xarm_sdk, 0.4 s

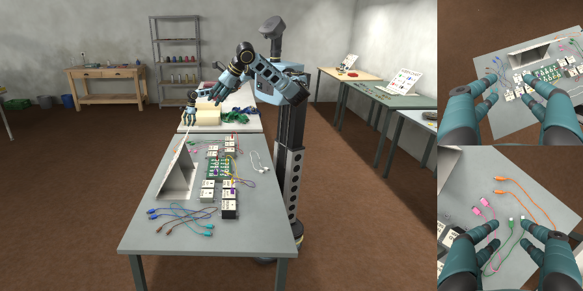R 472 -468 186, 20 4 -98, 20 -98 0, 34, tips 19 -25 131, 19 25 131, -19 25 131, -19 -25 131. L 574 364 593, 39 -40 -83, -71 -70 0, 40, tips 19 28 131, 19 -28 131, -19 -28 131, -19 28 131. Base. Camera 977 1372 888, -34 -84 -43, -92 38 -2
right.set_servo_cartesian([472.0, -468.2, 185.7, 179.9, -11.8, 11.3])
right.set_gripper_position(256)
right.move_thumb(18.6, -25.1, 131.4)
right.move_index(18.6, 24.8, 131.2)
right.move_middle(-18.6, 25.1, 131.2)
right.move_ring(-18.6, -24.8, 131.0)
left.set_servo_cartesian([574.2, 363.7, 593.5, 179.8, -33.9, -45.2])
left.set_gripper_position(306)
left.move_thumb(18.6, 28.3, 131.3)
left.move_index(18.6, -28.1, 131.4)
left.move_middle(-18.6, -27.9, 131.0)
left.move_ring(-18.6, 27.9, 130.8)
base.move(0.0, 0.0, 0.0)

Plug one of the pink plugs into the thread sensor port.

right.set_servo_cartesian([470.3, -474.7, 95.1, 180.1, -14.9, 10.8])
right.set_gripper_position(255)
right.move_thumb(18.6, -24.6, 131.3)
right.move_index(18.6, 24.8, 131.1)
right.move_middle(-18.6, 24.7, 131.3)
right.move_ring(-18.6, -24.9, 131.0)
left.set_servo_cartesian([574.5, 360.3, 594.3, 179.9, -33.8, -45.2])
left.move_middle(-18.6, -27.8, 131.4)
left.move_ring(-18.6, 27.6, 131.0)
